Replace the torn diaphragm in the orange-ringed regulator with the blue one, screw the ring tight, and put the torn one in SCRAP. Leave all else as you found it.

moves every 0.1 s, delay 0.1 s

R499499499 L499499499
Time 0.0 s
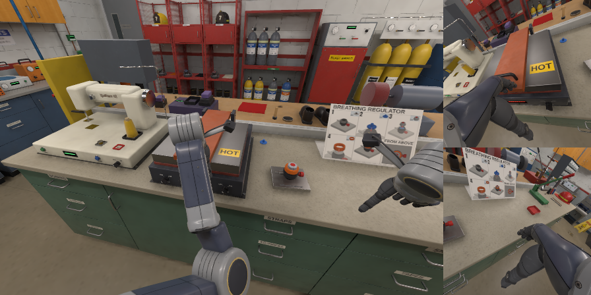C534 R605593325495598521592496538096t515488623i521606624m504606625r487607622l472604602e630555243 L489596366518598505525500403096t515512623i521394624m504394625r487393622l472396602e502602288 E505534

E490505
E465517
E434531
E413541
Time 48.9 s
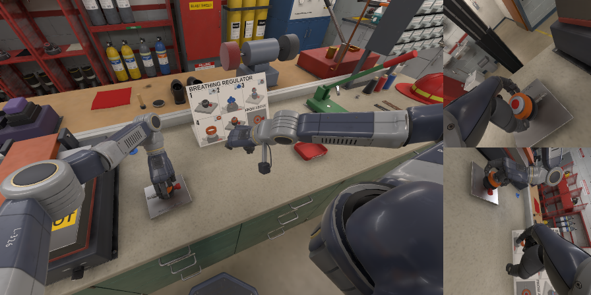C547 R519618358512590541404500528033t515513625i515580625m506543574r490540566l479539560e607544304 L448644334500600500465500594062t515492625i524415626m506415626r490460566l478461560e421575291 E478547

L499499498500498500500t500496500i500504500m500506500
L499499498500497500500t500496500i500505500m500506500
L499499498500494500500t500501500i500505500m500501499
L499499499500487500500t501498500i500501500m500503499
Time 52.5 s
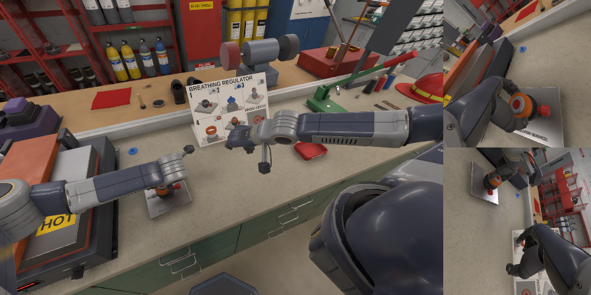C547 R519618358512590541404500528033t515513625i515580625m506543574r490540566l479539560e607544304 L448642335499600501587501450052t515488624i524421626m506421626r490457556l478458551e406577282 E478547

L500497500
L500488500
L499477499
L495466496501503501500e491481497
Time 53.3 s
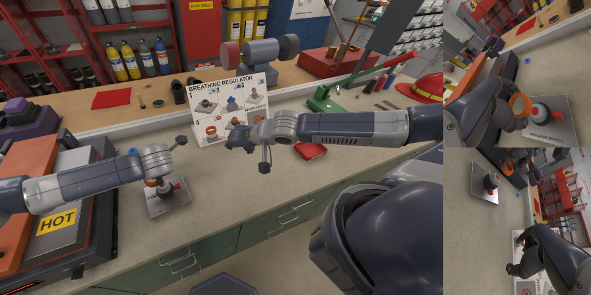C547 R519618358512591541404500528033t515513625i515580625m506543574r490540566l479539560e607544304 L443625332496600507580507441052t515489624i524421626m506421626r490457556l478458551e399567279 E478547

R497499497500499500500 L476487486507515505500e472484468
R485502493500496500500 L477488486507515504500t500480498i499509499m500511498
R471505489499492500500 L478488486507515504500
R460507486499489500500 L477488486507515505500
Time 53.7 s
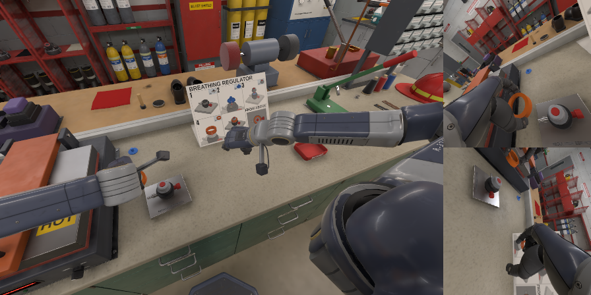C547 R515619356510591541403500524033t515513625i515580625m506543574r490540566l479539560e606545306 L432619327492598518563520425052t514489624i524421626m506421626r490457556l478458551e386561264 E478547

R455508484499488500500 L476488486507515505500e480485451
R453508482500487500500 L476488486507514505500e483483448
R454508482500487500500 L478488486506514504500
R454508482499487500500 L481489487506513504500
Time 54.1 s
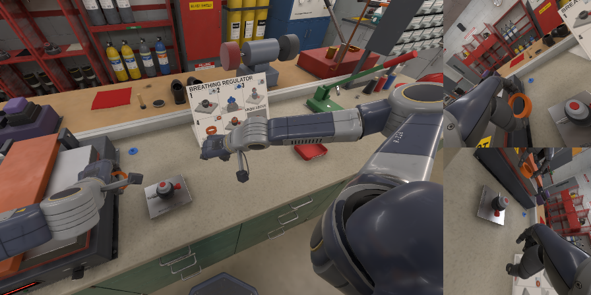C547 R495623349502591541400500505033t515513625i515580625m506543574r490540566l479539560e595550319 L422614322489595531543532416052t514489624i524421626m506421626r490457556l478458551e378555243 E478547

R454508483499487500500 L483490489505511503500
R454508484499488500500e460507523 L487492492504509502500
R455508484499488501500e458505519 L490494493504507502500
R456508484500487501500e459507516 L495497496502504501500
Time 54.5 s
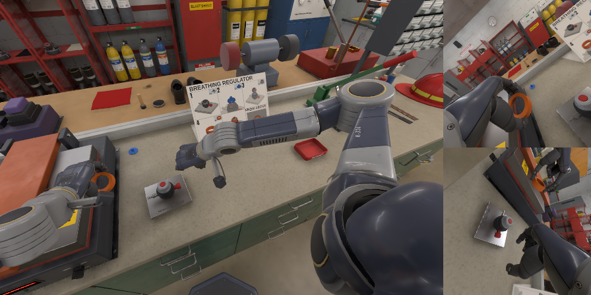C547 R474626343495592539401501486033t515513625i515580625m506543574r490540566l479539560e578554331 L416610318491592539528540412052t514489624i524421626m506421626r490457556l478458551e376550222 E478547

R458507484500488500500e459508513 L499498498t502480497
R463506486499490500500e462506509
R468505488499491501500e469506506
R475503491500492501500e477505504
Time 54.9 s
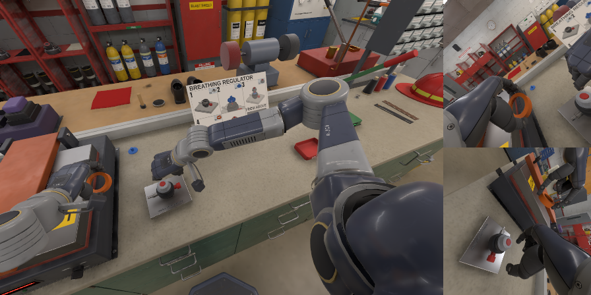C547 R456629336489592537405501469033t515513625i515580625m506543574r490540566l479539560e561556337 L415608318491591540525541412052t514488624i524421626m506421626r490457556l478458551e376549217 E478547

R481503492500494501500
R490502495
hold
hold
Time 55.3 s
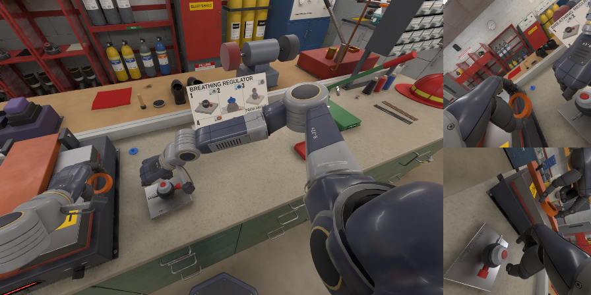C547 R448632334486592536407500462033t515513625i515580625m506543574r490540566l479539560e552560338 L415610318491591540526541412052t514488624i524421626m506421626r490457556l478458551e376550217 E478547

hold
hold
hold
R503500500 L502499500
hold
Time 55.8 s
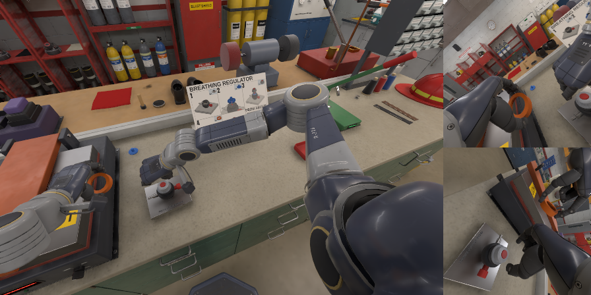C547 R448631334485592536407500462033t515513625i515580625m506543574r490540566l479539560e552560338 L415610318491591540526541412052t514488624i524421626m506421626r490457556l478458551e376550217 E478547

L502499500t503480498
hold
hold
R501505499
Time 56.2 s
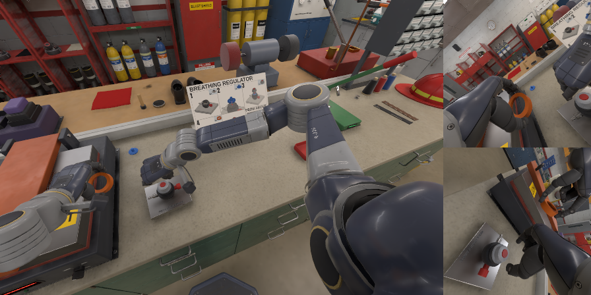C547 R449632334485592536407500462033t515513625i515580625m506543574r490540567l479539560e553560338 L415610318491591540525541412052t515489624i524421626m506421626r490457556l478458551e376550218 E478547

R501511499t500506500i500494500m500500499r500500499l500500499
R501515499t500501500i500499500m500501500
R502515500t500509499i501491499m500500499r500500499l500500499
R502513499t500498500i500502500m500500501r500500501
